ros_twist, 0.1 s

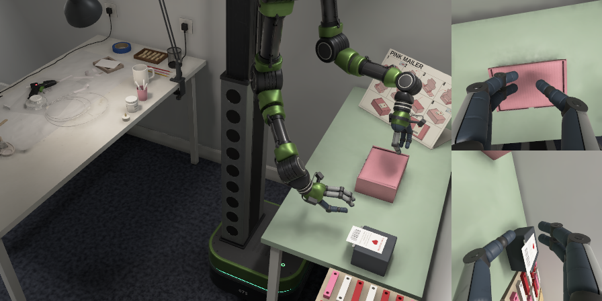R 409 -325 912, 94 21 -28, 30 -11 95, 37, tips 0 -28 146, 12 27 147, -12 26 147. L 513 -3 977, 23 -1 -97, -22 -97 -5, 29, tips 0 24 146, 12 -22 147, -12 -22 147. Base. Camera 598 -1575 2052, -37 71 -60, 89 46 0

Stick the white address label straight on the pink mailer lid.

right_twist: {linear: {x: -0.021, y: -0.168, z: -0.003}, angular: {x: -0.28, y: -0.36, z: -0.48}}
right_gripper: {position: 0.036}
right_thumb: {thumb_x: 0.000, thumb_y: 0.000, thumb_z: 0.000}
right_index: {index_x: 0.000, index_y: 0.000, index_z: 0.000}
right_middle: {middle_x: 0.000, middle_y: 0.000, middle_z: 0.000}
left_twist: {linear: {x: 0.000, y: 0.000, z: 0.000}, angular: {x: 0.00, y: 0.00, z: 0.00}}
left_gripper: {position: 0.029}
left_thumb: {thumb_x: 0.000, thumb_y: 0.000, thumb_z: 0.000}
left_index: {index_x: 0.000, index_y: 0.000, index_z: 0.000}
left_middle: {middle_x: 0.000, middle_y: 0.000, middle_z: 0.000}
cmd_vel: {linear: {x: 0.000, y: 0.000}, angular: {z: 0.00}}
